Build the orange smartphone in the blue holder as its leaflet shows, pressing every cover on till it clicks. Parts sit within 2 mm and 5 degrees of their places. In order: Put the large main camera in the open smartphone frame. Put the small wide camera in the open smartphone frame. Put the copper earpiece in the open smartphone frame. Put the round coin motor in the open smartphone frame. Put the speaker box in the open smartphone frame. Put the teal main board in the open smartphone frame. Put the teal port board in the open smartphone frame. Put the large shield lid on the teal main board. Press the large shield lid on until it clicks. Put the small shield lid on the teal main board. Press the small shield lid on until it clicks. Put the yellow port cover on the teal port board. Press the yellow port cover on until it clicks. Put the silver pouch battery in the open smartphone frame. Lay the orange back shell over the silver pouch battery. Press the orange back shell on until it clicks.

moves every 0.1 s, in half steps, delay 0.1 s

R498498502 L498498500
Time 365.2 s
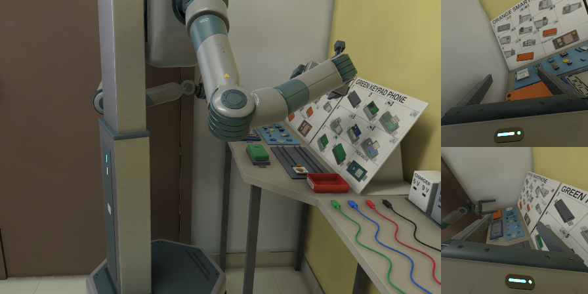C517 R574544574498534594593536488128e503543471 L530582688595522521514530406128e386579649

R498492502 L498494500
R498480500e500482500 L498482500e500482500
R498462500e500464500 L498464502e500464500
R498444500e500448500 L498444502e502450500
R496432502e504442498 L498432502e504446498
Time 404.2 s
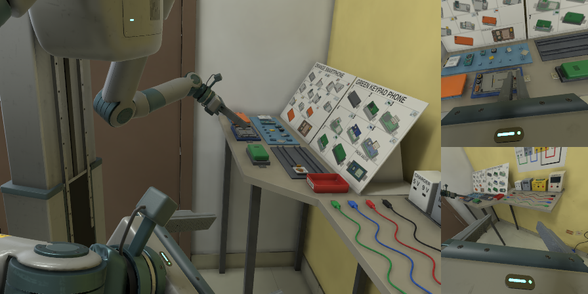C517 R503565366562534571561536430128e384538350 L526593619580559508510501400009e418560549

hold
L498510500
hold
hold
hold
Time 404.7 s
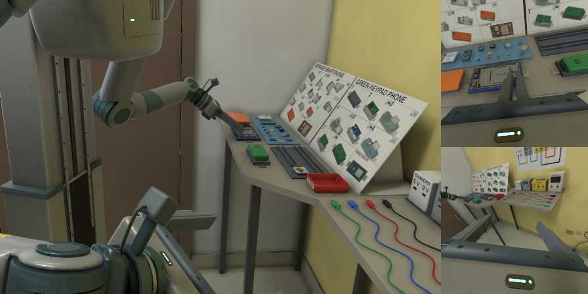C517 R503565366561534571561536430128e384538350 L524597618580559508509500400009e417560547

hold
hold
hold
hold
L502500502
hold
hold
L500502502
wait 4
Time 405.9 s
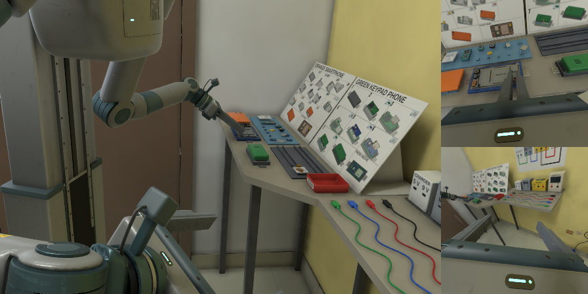C517 R503565366561534571561536430128e384538350 L525597619580559508509500400009e418560547

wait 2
L500504502
L500508500498500502500
L500510500
L500510500
hold
L500504502500500500508
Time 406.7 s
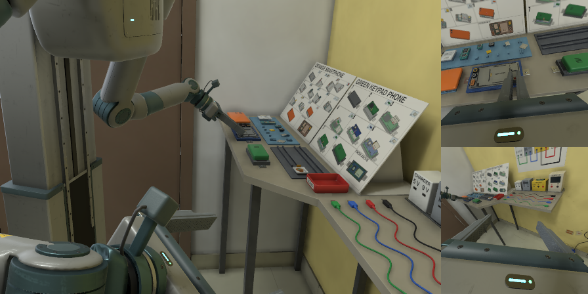C517 R503565366561534571561536430128e384538350 L525599618580560507509500400009e418560548

hold
hold
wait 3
L500482500
L502464504500500500514
L520450514
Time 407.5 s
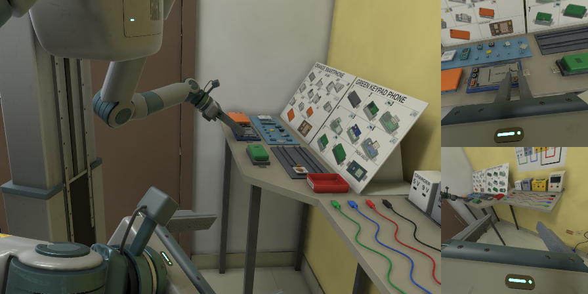C517 R503565366561534571561536430128e384538350 L525598619580560507509500400017e418560548

L544450527
L572464543500500498500
L594480557
L605494565500500498500
L611496567
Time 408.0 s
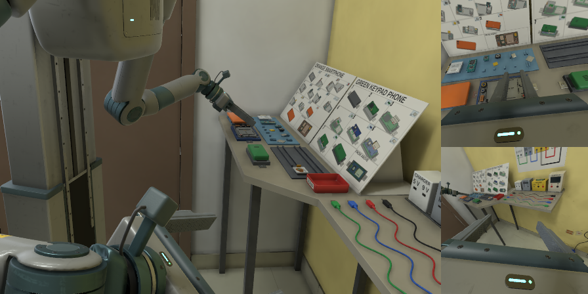C517 R503565366561534571561536430128e384538350 L537590626580559507509500400031e425561556

L611498567500500498500
L611498567
L607498567502500498500
L601500562
L577512549
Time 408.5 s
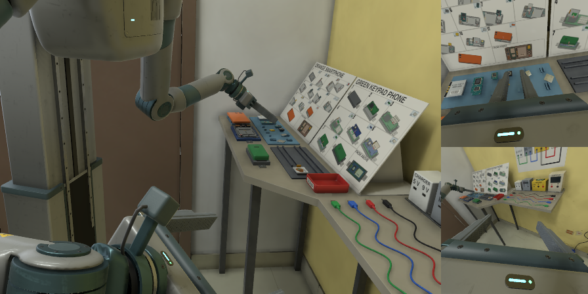C517 R503565366561534571561536430128e384538350 L560590639581558507509499400031e446560571

L550524532
L524530517
L509524507
L502516502
hold
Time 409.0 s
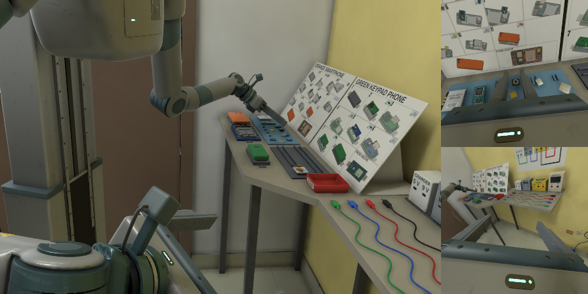C517 R504565366561535571561536430128e384538350 L569594644581558507509500400031e457559577

L498502500
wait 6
L498498500
hold
hold
L496506499500498498500
L496514499
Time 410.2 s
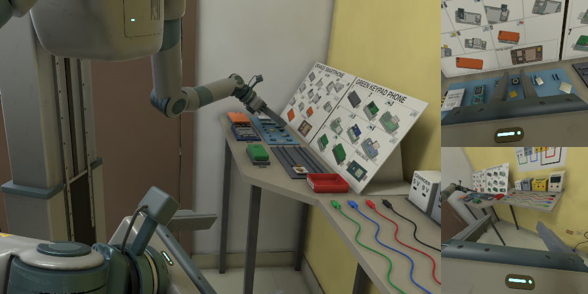C517 R504565366561534571561536430128e384538350 L569595644581558507509500400031e457559576

L496518499
L498516500
hold
hold
hold
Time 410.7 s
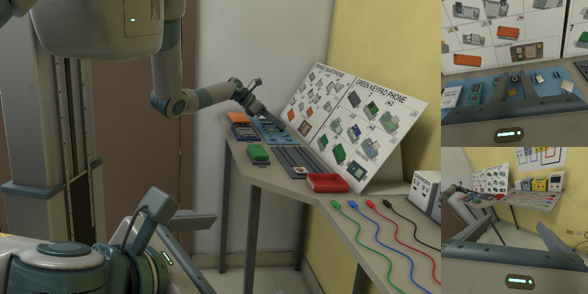C517 R504565366561534571561536430128e384538350 L568599644582557508510500400031e457560575

L498500500500500500491
hold
hold
hold
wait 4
L498478500
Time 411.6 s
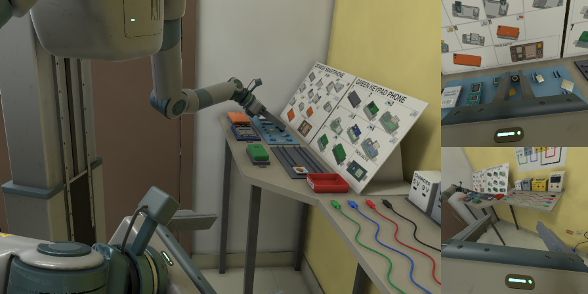C517 R504565366561534571561536430128e384538350 L568599644582557508510500400024e457560575

L494460497
L472448483
L443452465
L414466444
L395482431
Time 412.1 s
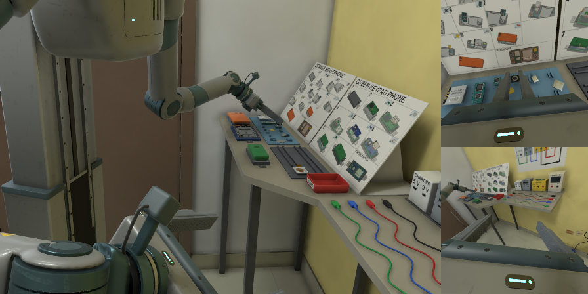C517 R504565366561535571561536430128e384538350 L563591641581558508510500401024e453560574

L386492424
L381498422
L381498422
L386502426
L410518441
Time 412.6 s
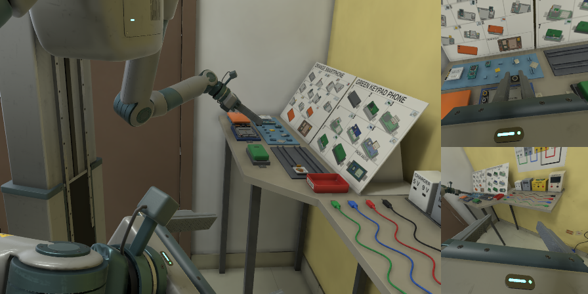C517 R503565366561534571561536430128e384538350 L539590626581558509510500401024e432562559

L436534460
L467538480
L485534492
L496520499
hold
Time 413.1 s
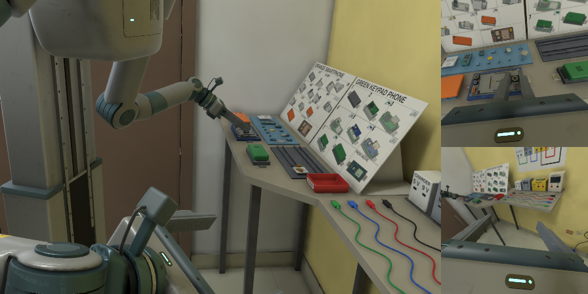C517 R503565366561534571561536430128e384538350 L529596619582557508510500400024e421561548

hold
hold
hold
L500502502
hold
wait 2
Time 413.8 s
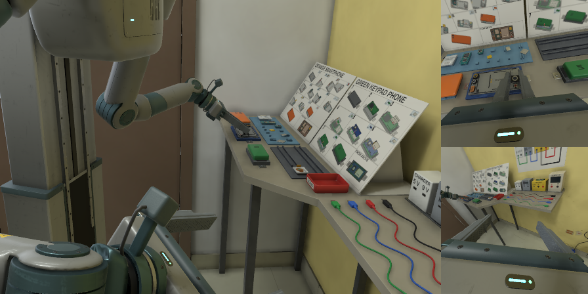C517 R503565366561534571561536430128e384538350 L529597619582557508510500400024e421561548

hold
hold
hold
L502500502
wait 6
L498506502
L498510502
L498512502
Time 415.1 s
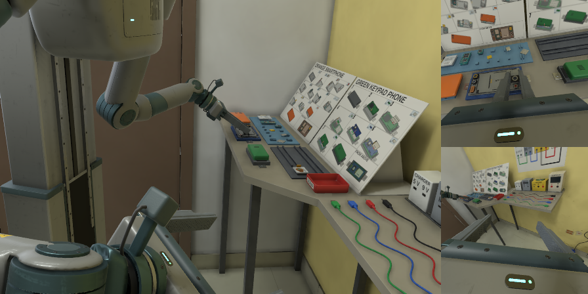C517 R503565366561534571561536430128e384538350 L529597619582557508510500400024e421561548

L498512502
hold
L500504500500500500504
hold
hold
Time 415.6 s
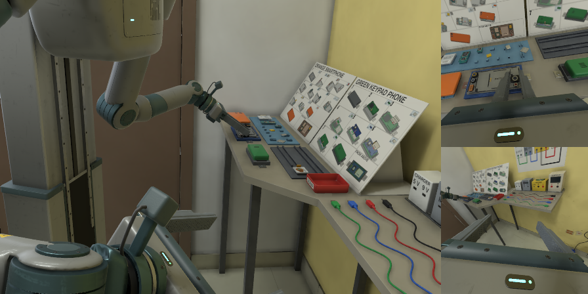C517 R503565366561534571561536430128e384538350 L529599619582557508510500400028e421562548

hold
L498480502
L501458506500500500515
L514446531
L530448561
L546464593
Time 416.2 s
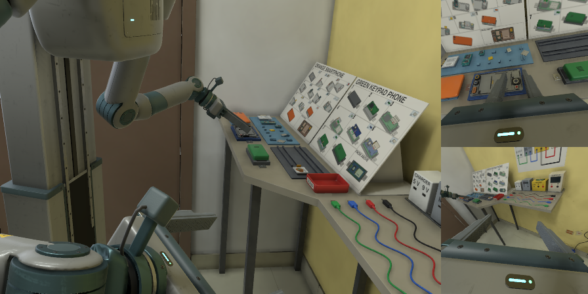C517 R503565366561534571561536430128e384538350 L530594620582557508510500400043e421561549

L557482614
L564492625500500498500
L565496629
L565498629
L565498631
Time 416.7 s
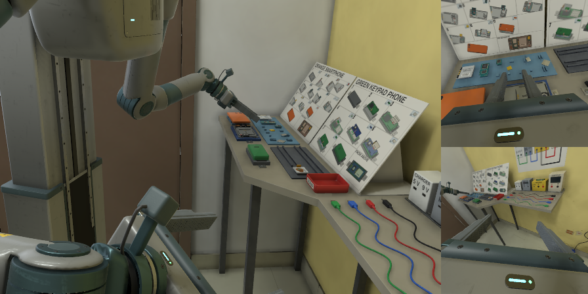C517 R503565366561534571561536430128e384538350 L541590642582557507509499400043e434558571

L563498631
L562500625
L549516599502498500500
L533532568
L515538536
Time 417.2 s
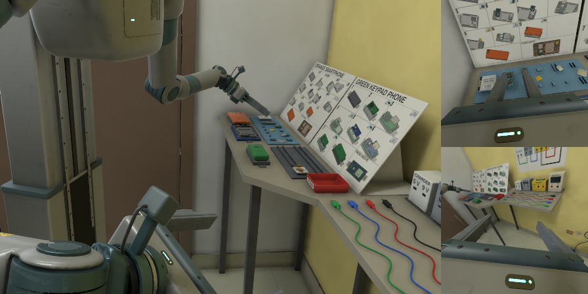C517 R503565366561534571561536430128e384538350 L554590667583556507509499400043e453550591

L506530515
L499520504
L498508500500500500500
hold
hold
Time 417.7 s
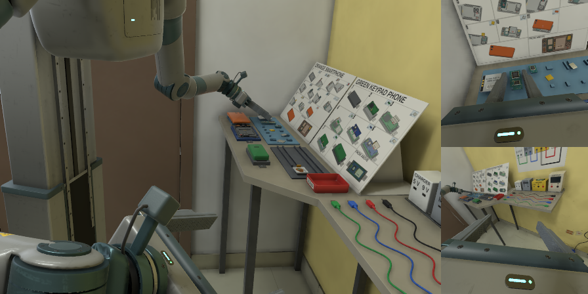C517 R503565366561534571561536430128e384538350 L557596672583556508509500400043e458548594

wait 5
L498498498
hold
hold
hold
L498506498
L498514498
L498516498
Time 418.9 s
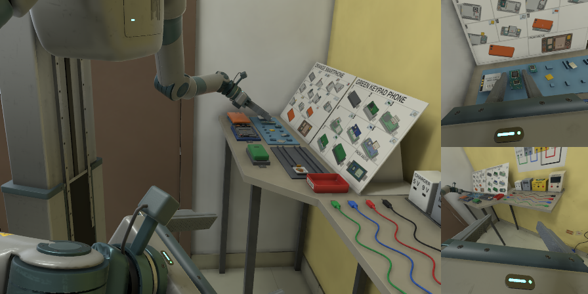C517 R503565366561534571561536430128e384538350 L556597672583556508509500400043e458548594

L498514498
L498508500
hold
hold
hold
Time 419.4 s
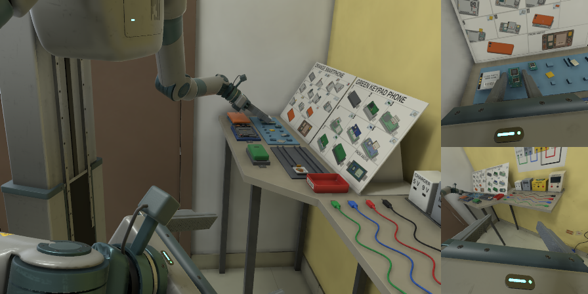C517 R504565366561535571561536430128e384538350 L556599671583556508509500400043e459548594

L500498500500500500491
hold
hold
hold
L498498498
hold
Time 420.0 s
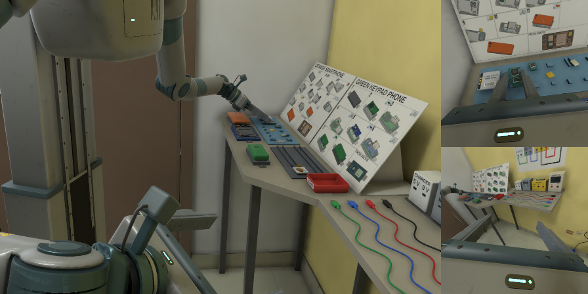C517 R504565366561535571561536430128e384538350 L556599671583556508509500400035e459548594

hold
hold
L498480500
L496460499
L482440486
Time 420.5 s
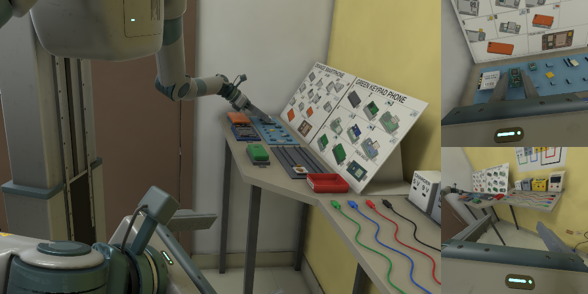C517 R504565366561535571561536430128e384538350 L556599671583556508509500400034e459548594

L477444477
L479462480500500500500
hold
hold
L500498498500500500500
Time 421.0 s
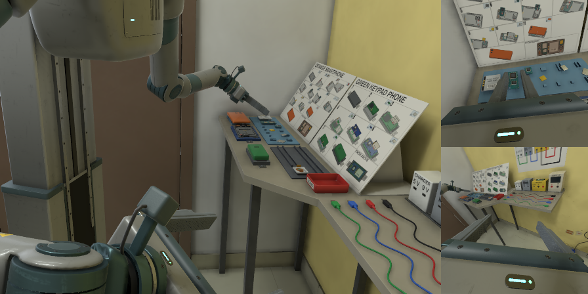C517 R503565366561534571561536430128e384538350 L553590669582556508510500400034e452549592

hold
hold
hold
L507508507500502500509
L514516514
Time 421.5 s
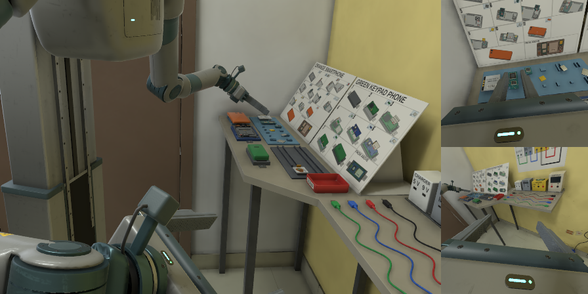C517 R503565366561534571561536430128e384538350 L553590668582556508510500400034e452549592

L518524518
L516526514500502500500
L509524509
L504518503
L500510502
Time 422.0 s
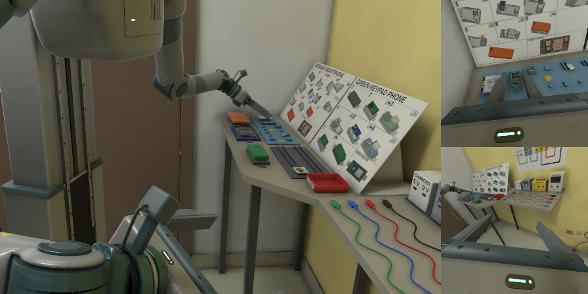C517 R504565366561535571561536430128e384538350 L557595671583556506508500400043e457548594

hold
hold
hold
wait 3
L498508500
L496516500
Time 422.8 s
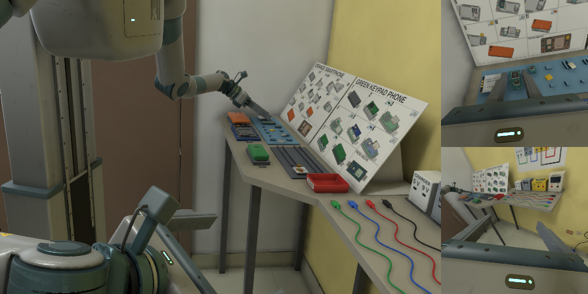C517 R503565366561535571561536430128e384538350 L557596671582556507508500400043e458548595

L498520500
L498516500
L498510498
L498504498
hold
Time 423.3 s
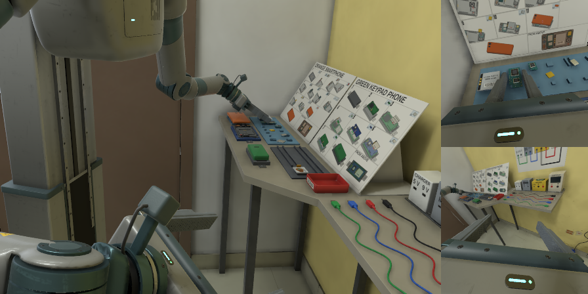C517 R504565366561535571561536430128e384538350 L557599671582556507508500400043e459548594

L498500500500500500491
hold
hold
hold
hold
hold
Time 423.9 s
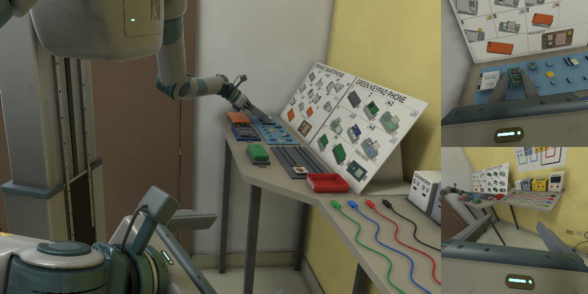C517 R504565366561535571561536430128e384538350 L556599671582556507508500400035e460548594

L498478498
L496458497
L484440484
L466434468
L440450443
L420470421500500498500
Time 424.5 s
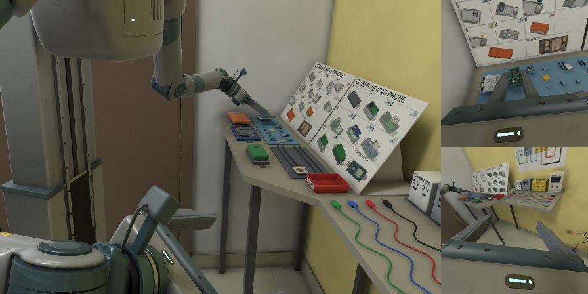C517 R504565366561535571561536430128e384538350 L555593670582556507508500400035e454549593

L406488409
L401496404500498498500
L401500404
L408508409
L433528432
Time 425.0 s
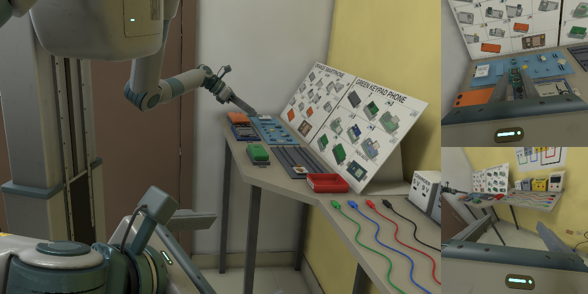C517 R503565366561534571561536430128e384538350 L538588654582556508509500400035e434555577

L459546461
L482548484
L495538495
L500524500
hold
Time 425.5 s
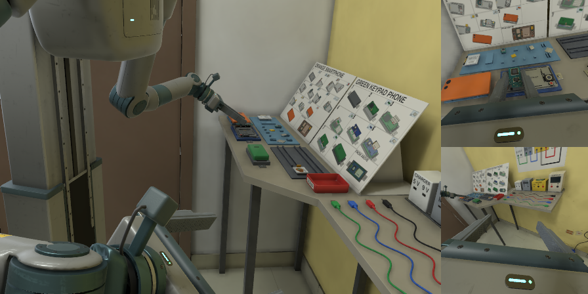C517 R503565366561534571561536430128e384538350 L527595644583556508509500400035e427558567

L498504500
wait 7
L500500502
hold
hold
hold
L500500500
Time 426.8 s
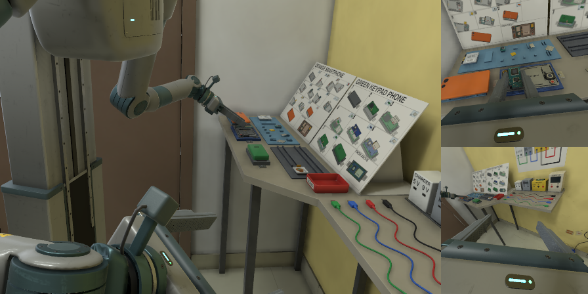C517 R503565366561534571561536430128e384538350 L527597644583556508509500400035e427558567

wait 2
L500504500
L498508500
L498512500
L500510500
L500506500
L500502500500500500508
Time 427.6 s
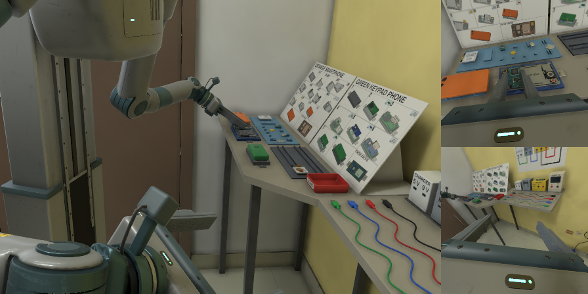C517 R503565366561534571561536430128e384538350 L527599644583556508509500400035e427558567

hold
hold
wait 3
L500482500
L504464501
L526452511
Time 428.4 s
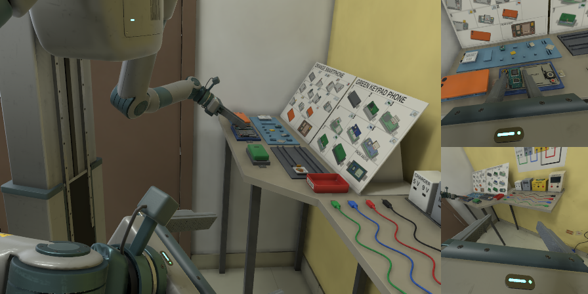C517 R503565366561534571561536430128e384538350 L527598644583556508509500400043e427558567

L553454520500500500488
L585468532
L608482539
L620492543
L623496545
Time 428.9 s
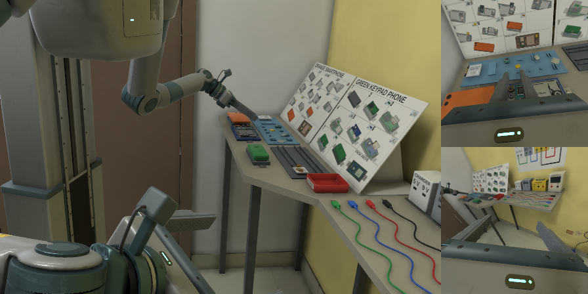C517 R503565366561534571561536430128e384538350 L539591648583556507509500400031e435557574

L622498543
L614500542
L589510533
L559522523
L530528510
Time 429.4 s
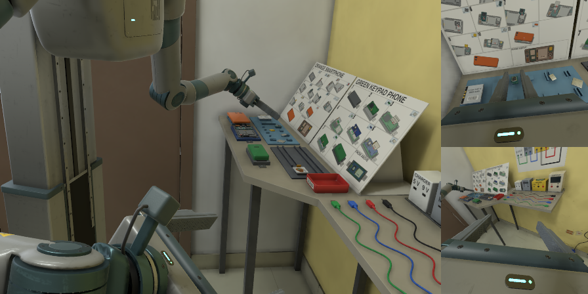C517 R504565366561535571561536430128e384538350 L565592657583556507509500400031e455554585

L513524504
L502514502
hold
L498502500
hold
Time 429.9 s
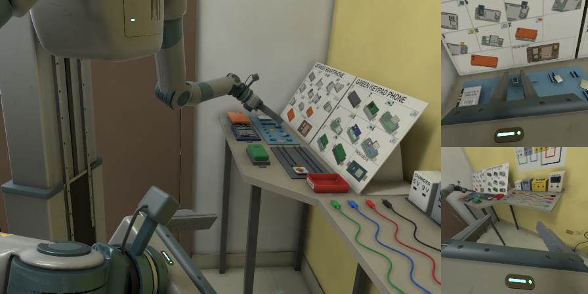C517 R504565366561534571561536430128e384538350 L567596657583556508509500400031e460554585

hold
L498498500500502500500
hold
hold
hold
hold
